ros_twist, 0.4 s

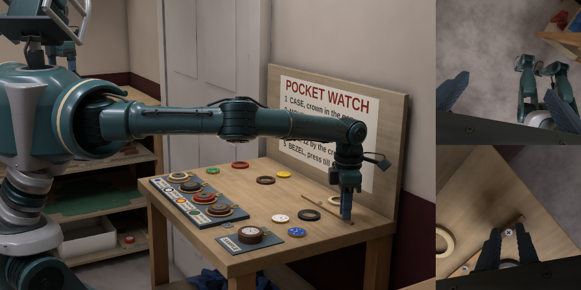R 514 -580 24, 0 0 -100, -74 -67 0, 22. L 264 322 289, 0 0 -100, 0 -100 0, 110. Base. Camera -551 -1231 564, 67 69 -29, 72 -70 -1

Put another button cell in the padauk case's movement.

right_twist: {linear: {x: 0.000, y: 0.000, z: -0.004}, angular: {x: 0.00, y: 0.00, z: 0.00}}
right_gripper: {position: 0.002}
left_twist: {linear: {x: 0.000, y: 0.000, z: 0.000}, angular: {x: 0.00, y: 0.00, z: 0.00}}
left_gripper: {position: 0.110}
cmd_vel: {linear: {x: 0.000, y: 0.000}, angular: {z: 0.000}}
